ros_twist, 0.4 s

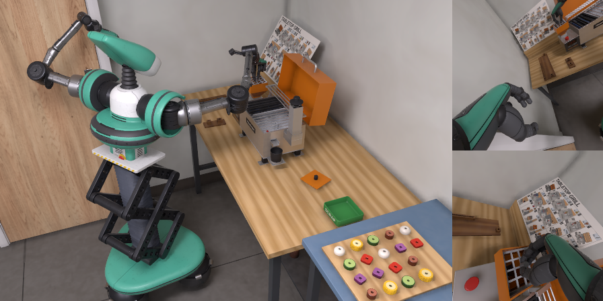R 693 -234 269, 4 -2 -100, 98 20 4, 7, tips 15 33 125, 24 53 125, 7 55 125, -10 43 56, -22 41 51. L 310 372 418, 0 0 -100, -94 34 0, 41, tips 15 -19 124, 24 -74 126, 7 -75 125, -10 -40 66, -22 -39 60. Base. Camera -1053 -1298 1265, 66 48 -58, 57 -82 -4

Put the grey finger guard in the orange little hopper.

right_twist: {linear: {x: -0.008, y: 0.006, z: -0.006}, angular: {x: 0.00, y: 0.00, z: 0.00}}
right_gripper: {position: 0.000}
right_thumb: {thumb_x: 0.000, thumb_y: 0.000, thumb_z: 0.000}
right_index: {index_x: 0.000, index_y: 0.000, index_z: 0.000}
right_middle: {middle_x: 0.000, middle_y: 0.000, middle_z: 0.000}
right_ring: {ring_x: 0.000, ring_y: 0.000, ring_z: 0.000}
right_little: {little_x: 0.000, little_y: 0.000, little_z: 0.000}
left_twist: {linear: {x: 0.000, y: 0.000, z: 0.000}, angular: {x: 0.00, y: 0.00, z: 0.00}}
left_gripper: {position: 0.041}
left_thumb: {thumb_x: 0.000, thumb_y: 0.000, thumb_z: 0.000}
left_index: {index_x: 0.000, index_y: 0.000, index_z: 0.000}
left_middle: {middle_x: 0.000, middle_y: 0.000, middle_z: 0.000}
left_ring: {ring_x: 0.000, ring_y: 0.000, ring_z: 0.000}
left_little: {little_x: 0.000, little_y: 0.000, little_z: 0.000}
cmd_vel: {linear: {x: 0.000, y: 0.000}, angular: {z: 0.000}}
